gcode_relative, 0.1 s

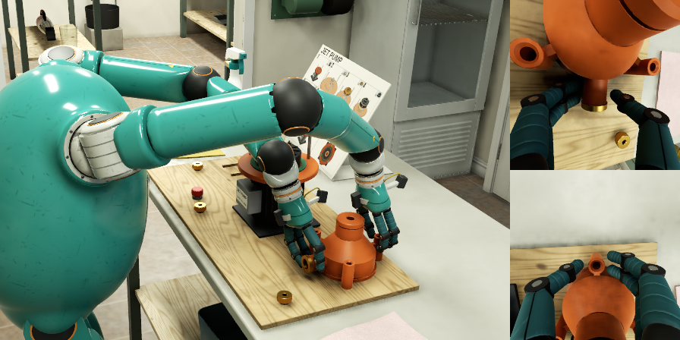R 583 -291 63, 25 0 -97, 0 -100 0, 34, tips 0 -25 145, 12 25 146, -12 26 146. L 422 -292 42, 26 -29 -92, 1 -95 31, 43, tips 0 31 145, 12 -30 146, -12 -30 146. Base. Camera -228 -1359 813, 39 82 -42, 91 -42 4

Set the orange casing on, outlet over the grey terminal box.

T1 G91 G1 X0.0 Y0.0 Z0.0 A0.0 B0.0 C0.0 S27.2
T1 M100 (index) 0.0 -1.4 -0.4
T1 M100 (middle) 0.0 -1.4 -0.4
